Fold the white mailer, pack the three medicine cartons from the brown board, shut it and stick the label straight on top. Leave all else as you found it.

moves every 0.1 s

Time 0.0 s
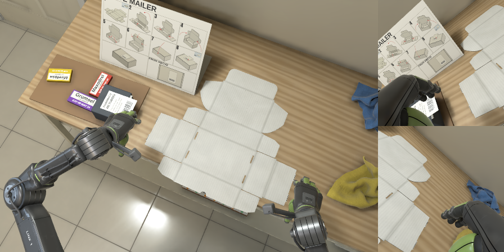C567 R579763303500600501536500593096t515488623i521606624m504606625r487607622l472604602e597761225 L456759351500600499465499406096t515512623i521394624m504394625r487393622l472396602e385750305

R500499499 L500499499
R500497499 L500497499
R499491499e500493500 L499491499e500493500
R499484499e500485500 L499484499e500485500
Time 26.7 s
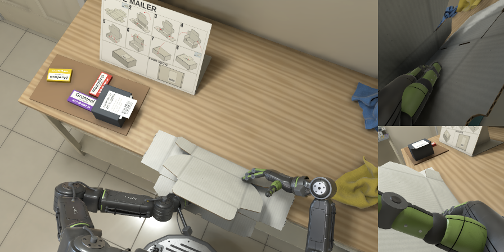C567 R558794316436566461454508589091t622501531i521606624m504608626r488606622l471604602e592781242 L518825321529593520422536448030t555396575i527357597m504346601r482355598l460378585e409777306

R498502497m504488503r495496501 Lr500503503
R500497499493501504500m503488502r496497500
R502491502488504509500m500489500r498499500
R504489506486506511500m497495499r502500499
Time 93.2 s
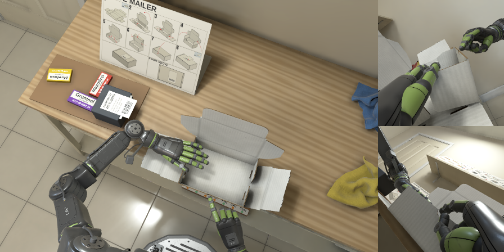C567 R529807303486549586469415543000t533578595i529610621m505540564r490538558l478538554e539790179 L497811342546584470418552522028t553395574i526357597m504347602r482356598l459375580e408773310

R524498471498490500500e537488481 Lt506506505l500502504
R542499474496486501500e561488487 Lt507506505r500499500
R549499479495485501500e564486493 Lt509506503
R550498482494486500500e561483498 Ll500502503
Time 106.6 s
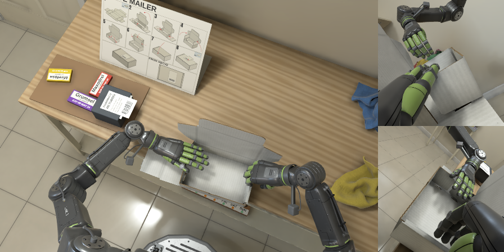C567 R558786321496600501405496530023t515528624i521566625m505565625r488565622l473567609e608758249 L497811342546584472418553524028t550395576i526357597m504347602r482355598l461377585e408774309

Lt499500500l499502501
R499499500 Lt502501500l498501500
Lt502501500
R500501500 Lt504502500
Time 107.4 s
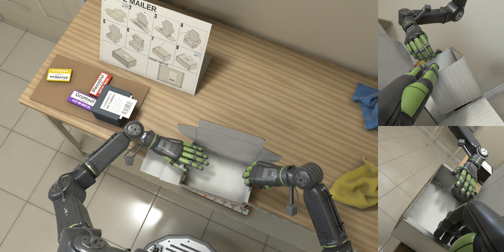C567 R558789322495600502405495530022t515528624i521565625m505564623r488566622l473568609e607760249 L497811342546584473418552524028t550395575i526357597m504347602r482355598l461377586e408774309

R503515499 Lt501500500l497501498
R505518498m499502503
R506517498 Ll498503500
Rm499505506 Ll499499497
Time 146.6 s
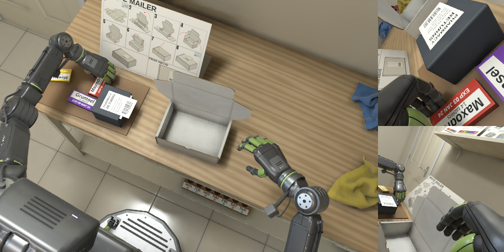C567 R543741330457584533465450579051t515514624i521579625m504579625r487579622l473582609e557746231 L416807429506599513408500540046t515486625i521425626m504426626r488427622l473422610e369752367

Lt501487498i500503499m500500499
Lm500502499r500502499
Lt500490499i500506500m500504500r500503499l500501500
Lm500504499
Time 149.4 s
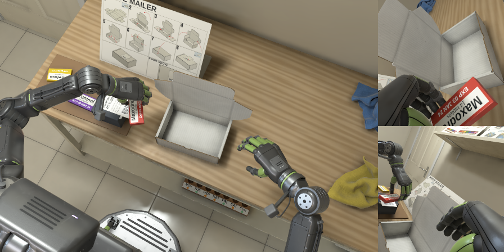C567 R543741330457584533465450579051t515514624i521579625m504579625r487580622l473582609e557746231 L457774387498599514401500486044t515484624i521425625m504425625r488430621l473428610e363750365

L524505484500482499500
L524505486499482500500e528506504
L525505487499482500500e531505504
L526506489500482500500
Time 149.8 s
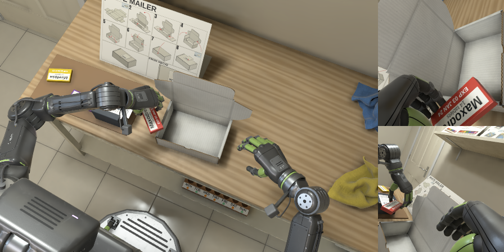C567 R543741330457584533465450579051t515514624i521579625m504579625r487579622l473582609e557746231 L469777381494599512408500460044t515484624i521425625m504425625r488430621l473428610e375754367

L526506491500481500500
L527506493500481499500
L527506494500482499500
L527507494500482500500
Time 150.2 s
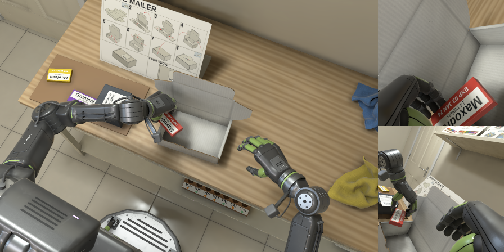C567 R543741330457584533465450579051t515514624i521579625m504579625r487579622l473582609e557746231 L480780378492599510421500438044t515484624i521425625m504425625r488430621l473428610e392757366

L526507494500482500500
L526509494501482500500
L525511494501482500500
L522515494500482500500
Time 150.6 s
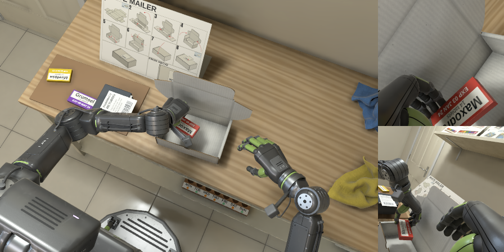C567 R543741330457584533465450579051t515514624i521579625m504579625r487579622l473582609e557746231 L493785376488599508445500417044t515484624i521425625m504425625r488430621l473428610e409759361

L519519495500482500500
L513524497500483499500
L508528498500484499500
L503530499500490500500
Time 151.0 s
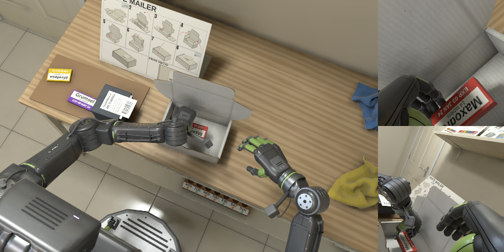C567 R543741330457584533465450579051t515514624i521579625m504579625r487580622l473582609e557746231 L499797374487599504467500406044t515484624i521425625m504425625r488430621l473428610e420762354

L500530500e501508493
L499527500e498507496
L498522500
L498512500
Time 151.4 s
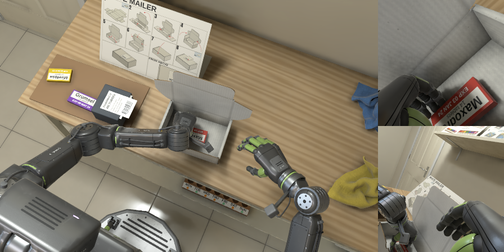C567 R543741330457584533465450579051t515514624i521579625m504579625r487580622l473582609e557746231 L499808375487599504468500405044t515484624i521425625m504425625r488430621l473428610e420766352

L499503499
hold
hold
Lt500492499i499504500m500502500
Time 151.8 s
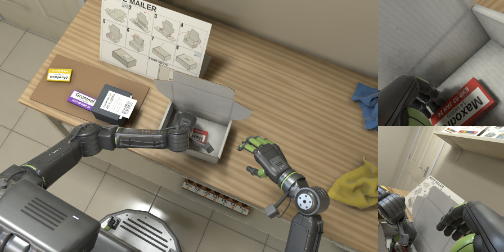C567 R543741329457584533465450579051t515514624i521579625m504579625r487579622l473582609e557746231 L499808375487599505468500405044t515484624i521425625m504425625r487430621l473428610e420766351

Lt500497500i500501500m500501500
Lt500501500i500499500m500499500r500499500l500499500
Lt500503500i500497500m500497500r500496500l500496500
Lt500505500i500495500m500495500r500494500l500494500
Lt500516500i500483500m500484500r501483501l500482499
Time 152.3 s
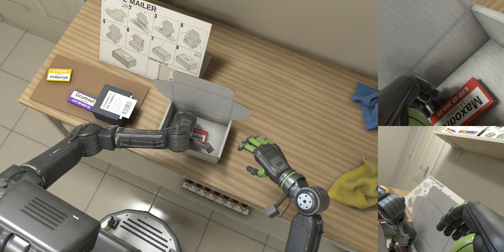C567 R543741330457584533465450579051t515514624i521579625m504579625r487579622l473582609e557746231 L499809374487599505468500405050t515487624i521422626m504422625r487426621l473424610e420766351

L498499500t500516500i500483500m500483500r500473500l500481498
Lt500511500i500486500r500481500
Li500495500r500492500l500494498
Li500499500
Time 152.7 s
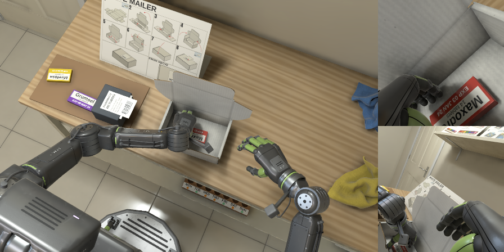C567 R543741330457584533465450579051t515514624i521579625m504579625r487579622l473582609e557746231 L499809374487599504468500405082t515502625i521404626m504406625r487403621l473407608e420766351

Lr500501500
hold
L499498500l500499500
L499493500
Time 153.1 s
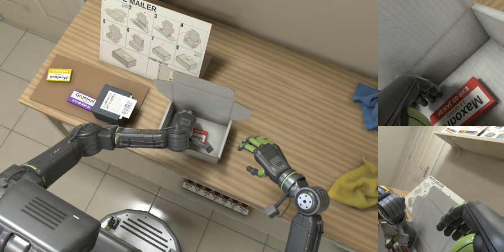C567 R543741330457584533465450579051t515514624i521579625m504579625r487580622l473582609e557746231 L499808375487599504468500405082t515502625i521404626m504405625r488404621l472404607e420766351

L499485499
L498468499
L496454500
L484453503
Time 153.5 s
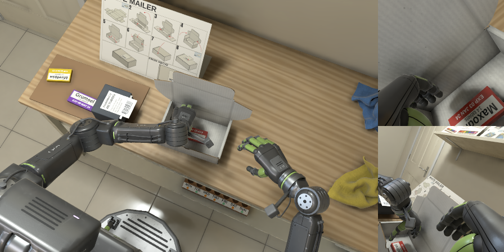C567 R543741330457584533465450579051t515514624i521579625m504579625r487580622l473582609e557746231 L498793375487599504468500405082t515502625i521404626m504405625r488404621l472405607e420762354

L470462506e481487519
L458475509e466486524
L450485511e457491521
L447492511e454498515
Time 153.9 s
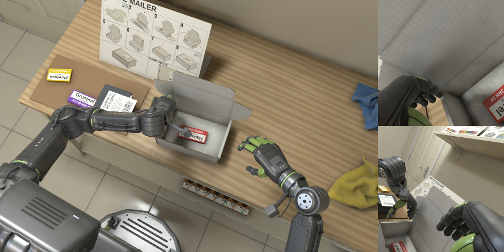C567 R543741330457584533465450579051t515514624i521579625m504579625r487579622l473582609e557746231 L479784379487599505468500405082t515502625i521404626m504405625r488404621l472405607e406758363

L448495511
L448494511
L448494511
L448495511
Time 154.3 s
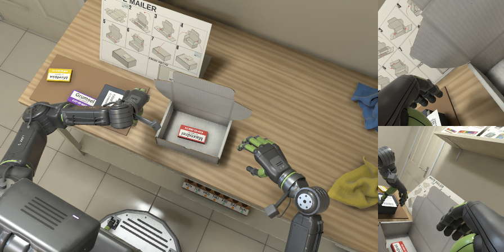C567 R543741330457584533465450579051t515514624i521579625m504579625r487579622l473582609e557746231 L456782384487599504468500405082t515502625i521404626m504405625r488404621l472405607e384758366

L448495511e448492498
L448495514500498499500e447489495
L449496517500496498500e448490490
L451499521500495498500e451488487
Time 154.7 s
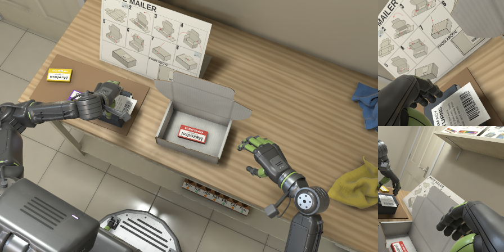C567 R543741330457584533465450579051t515514624i521579625m504579625r487579622l473582609e557746231 L434780390489599504471500404082t515502625i521404626m504405625r488404621l472405607e361754363

L454500525500495498500
L456502529499495498500
L458503532499495498500
L458503533500495498500
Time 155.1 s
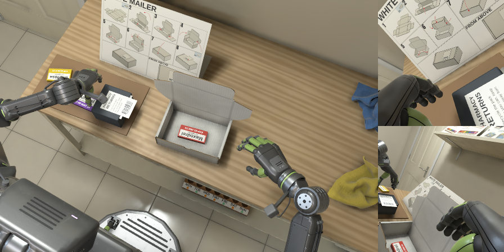C567 R543741330457584533465450579051t515514624i521579625m504579625r487579622l473582609e557746231 L415782404492600502479500402082t515502625i521404626m504405625r488404621l472405607e343748356

L458503532500495498500
L458503532500495497500
L458504532500495497500
L458504531500495498500
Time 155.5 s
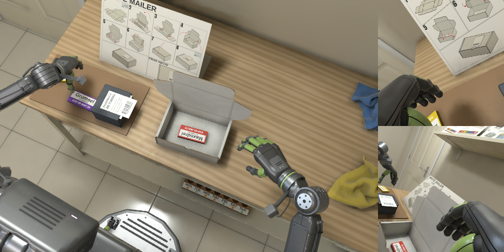C567 R543741330457584533465450579051t515514624i521579625m504579625r487579622l473582609e557746231 L398783416495600501485500401082t515502625i521404626m504405625r488404621l472405607e332742350

L458503531500495498500
L458503531500495498500
L459507529500495498500
L466517524501496498500
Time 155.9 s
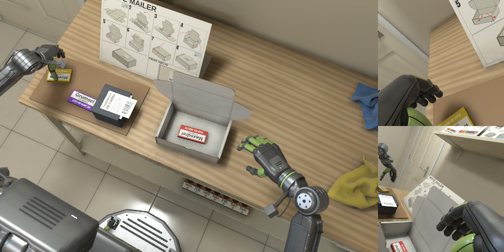C567 R543741330457584533465450579051t515514624i521579625m504579625r487579622l473582609e557746231 L380786430498600500493499400082t515502625i521404626m504405625r488404621l472405607e329738347

L475525518501497498500
L487518509500498499500
L496505502
hold
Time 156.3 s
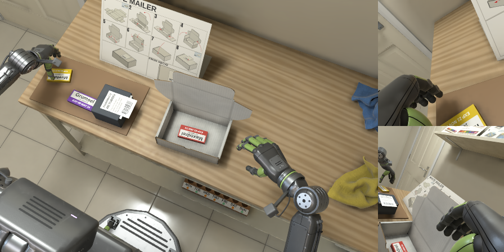C567 R543741330457584533465450579051t515514624i521579625m504579625r487579622l473582609e557746231 L373794435500600500496500400082t515502625i521404626m504405625r488404621l472405607e329740347

hold
hold
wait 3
L501498499
hold
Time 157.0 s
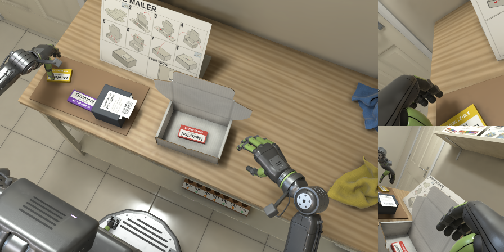C567 R543741330457584533465450579051t515514624i521579625m504579625r487579622l473582609e557746231 L373793435500600500496500400082t515502625i521404626m504405625r488404621l472405607e329740347

hold
hold
L502512495t500496500i500503500m500504500r500505500l500503501
L504526492
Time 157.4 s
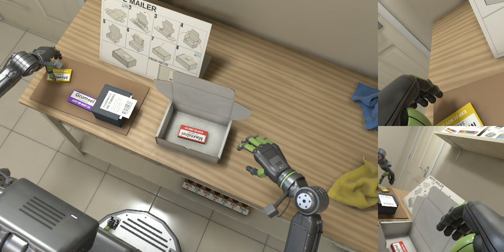C567 R543741330457584533465450579051t515514624i521579625m504579625r487580622l473582609e557746231 L374795435500600500496500400081t515501625i521405626m504406625r488405621l473406607e329741347

L504531493500499500500i500503500m500504500
L501528497t499500500i500500499m501500500
L500517498t500497500i500501500m500501500
L500505499t500498500i500502500
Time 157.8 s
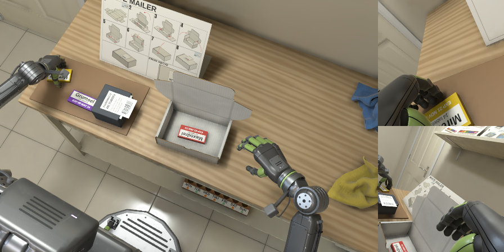C567 R543741330457584533465450579051t515514624i521579625m504579625r487580622l473582609e557746231 L375807433500600500497500400074t515497625i521408625m504409625r488409621l473411609e330745346

Lt500497500m500502500
Lt500501500i500499500m500501500
Lt500496500i500502500m500502500r500505500l499502500
Lt500497500i500504500m500505500l499503500
Lr500505500l499502500
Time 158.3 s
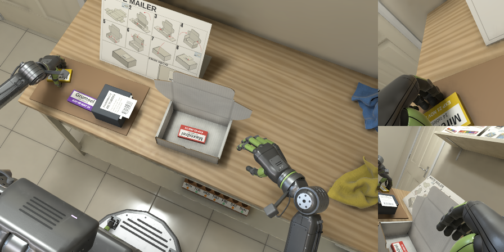C567 R543741330457584533465450579051t515514624i521579625m504579625r487579622l473582609e557746231 L375807433500600500497500400069t515495625i521410626m504411625r488412621l473414610e330745346

Lt500497500i500504500m500505500r500505500l499499499
Lt500497500i500504500m500505500r500505500l499497498
Lt500497500i500504500m500505500r500505500l499497498
Lt500497500i500505500m500505500r500505500l499493498
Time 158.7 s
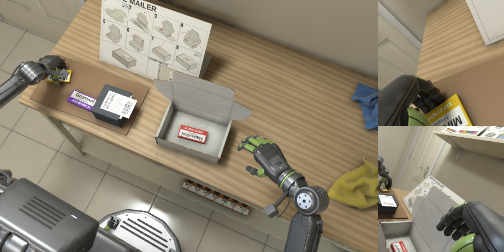C567 R543741330457584533465450579051t515514624i521579625m504579625r487580622l473582609e557746231 L375807433500600500497500400059t515491625i521416626m504419625r488419621l473418611e330745346

Lt500496500i500504500m500505500r500505500l499492498
Li500505500m500505500r500505500
Lt500501500i500505500m500501500r500505500
Li500505500m500499500r500499500
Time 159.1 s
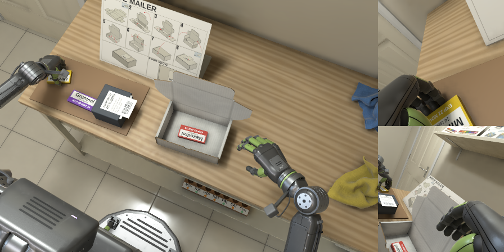C567 R543741330457584533465450579051t515514624i521579625m504579625r487579622l473582609e557746231 L375807433500600500497500400053t516490625i521421626m504422626r488423622l472411609e330745346

Li500505500r500499500
Li500501500m500501500r500501500
Lt500493499i500502499m500503499r500501500
Lt500488499i500504499m500504499r500501500
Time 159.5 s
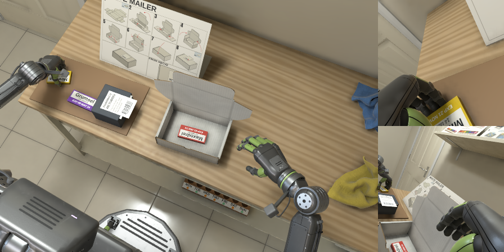C567 R543741330457584533465450579051t515514624i521579625m504579625r487579622l473582609e557746231 L375807433500600500497500400054t515492625i521424626m504422626r488424622l472410609e330745346

Lr500501500
Li500507499m500504499r500502500
hold
Lm500504500
Lt500490500
hold
L500498499
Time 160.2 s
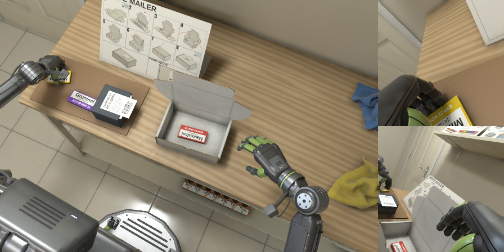C567 R543741330457584533465450579051t515514624i521579625m504579625r487579622l473582609e557746231 L375807433500600500497500400051t515490625i521424625m504424625r488425622l472410609e330745346

L500495499
L500490499
L499483499
L500475498
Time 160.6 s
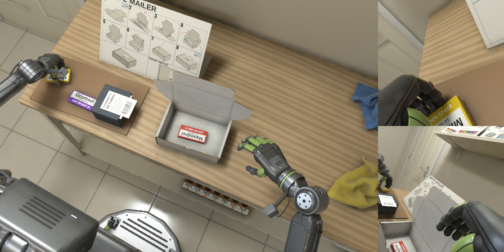C567 R543741330457584533465450579051t515514624i521579625m504579625r487579622l473582609e557746231 L375804433500600500497500400051t515490625i521424625m504424626r488425622l472410609e330744346

L507465494
L515460488500502500500
L525467480500508500500
L534478473500515500500
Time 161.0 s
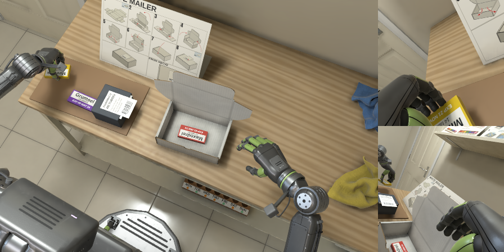C567 R543741330457584533465450579051t515514624i521579625m504579625r487579622l473582609e557746231 L381789428500600500491500400051t515490625i521424625m504424626r488425622l472410609e328739346

L539485470500518500500
L540488469500518500500
L541488469500519500500
L540488469499519500500
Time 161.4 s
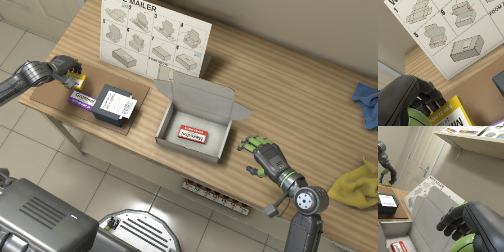C567 R543741330457584533465450579051t515514624i521579625m504579625r487579622l473582609e557746231 L399783415500600501464500407051t515490625i521424625m504424626r488425622l472410609e328739346

L540489470499518500500
L540489470500518500500
L540489470500519500500e515508512
L541490470500519499500e520508514
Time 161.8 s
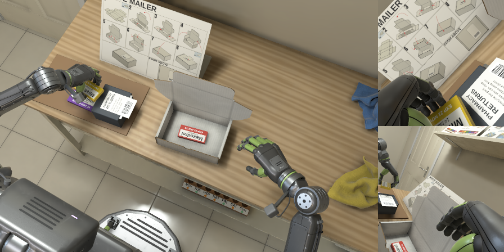C567 R543741330457584533465450579051t515514624i521579625m504579625r487579622l473582609e557746232 L415779404499600501442500418050t515490625i521424625m504424626r488425622l472410609e334743351

L543492472500518499500
L544496475499518500500
L545499478499518500500
L547502481500519500500
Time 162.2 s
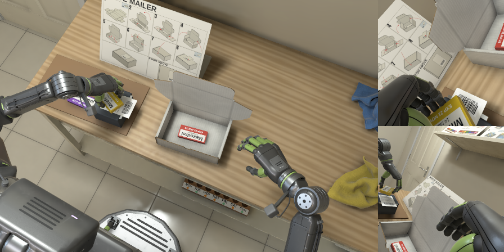C567 R543741330457584533465450579051t515514624i521579625m504579625r487580622l473582609e557746231 L437777391499600500419499441050t515490625i521424625m504424626r488425622l472410609e347749358

L548504482500519499500
L547505483500518499500
L547505484500518500500
L547505484500518500500
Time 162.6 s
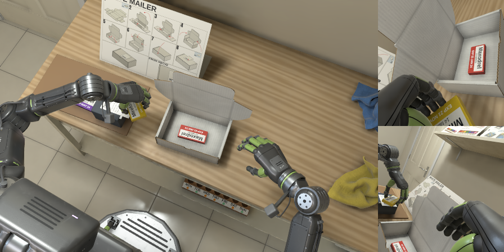C567 R543741330457584533465450579051t515514624i521579625m504579625r487580622l473582609e557746231 L456779385500600500407500463050t515490625i521424625m504424626r488425622l472410609e365755364

L547505484500518499500
L547505484500518499500
L547505484500518499500
L547505486501518499500
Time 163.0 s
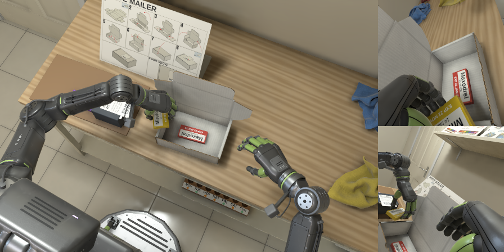C567 R543741330457584533465450579051t515514624i521579625m504579625r487580622l473582609e557746231 L481782377499600499400499494050t515490625i521424625m504424626r488425622l472410609e386756366

L548506488501518499500
L547508491500518499500
L540519494500519500500
L529530496500517500500
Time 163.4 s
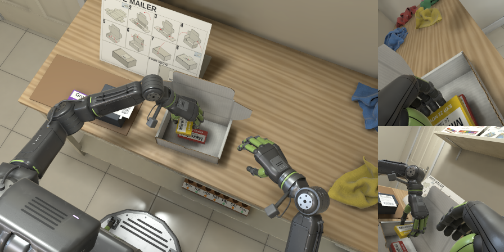C567 R544741329457584533465450579051t515514624i521579625m504579625r487579622l473582609e557746231 L501788373499600500403499523050t515490625i521424625m504424626r488425622l472410609e407755364

L515533498500510499500
L503531500501504499500
L498527500
L498522500
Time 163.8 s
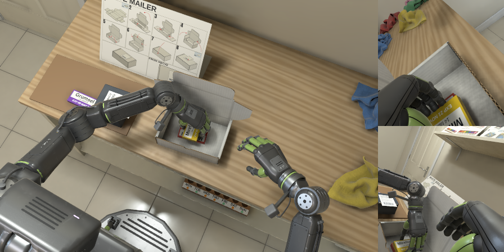C567 R543741330457584533465450579051t515514624i521579625m504579625r487579622l473582609e557746231 L506802373499600500405499532050t515490625i521424625m504424626r488425622l472410609e413759360

L499512500
L499503500
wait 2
Lt501492499i500504500m500502499
Lt500497500i500501500m500501500
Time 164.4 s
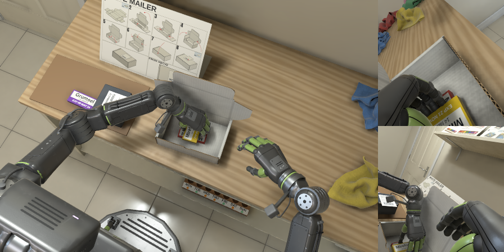C567 R543741330457584533465450579051t515514624i521579625m504579625r487579622l473582609e557746231 L506805373500600500405500532051t516490624i521424625m504424625r488425622l472410609e413760359

Lt500501500i500499500m500499500r500499500l500499500
Lt500503500i500497500m500497500r500496500l500497499
Lt500505500i500495500m500494500r500494500l500495498
Lt500512500i500484500m500484500r500484500l500492497
Lt499508500i500486500m500486500r500486500
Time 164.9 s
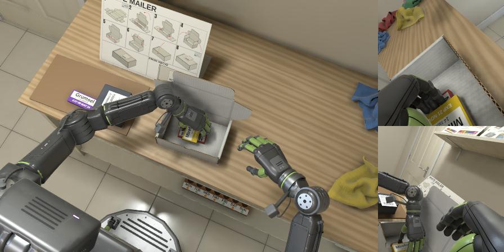C567 R543741330457584533465450579051t515514624i521579625m504579625r487579622l473582609e557746231 L506805373500600500405500532065t516497625i521417625m504417626r488417622l472405607e413760359

Lt499502500i500491500l500499500
Ll500503501
hold
hold
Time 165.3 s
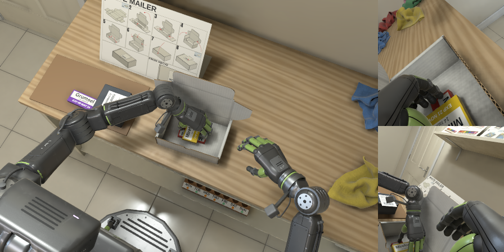C567 R543741330457584533465450579051t515514624i521579625m504579625r487579622l473582609e557746231 L506805373500600500405500532077t515499625i521408625m504407625r488408622l473408608e413760359

L499493499
L498485499
L497469500e498486509
L493456500500498500500
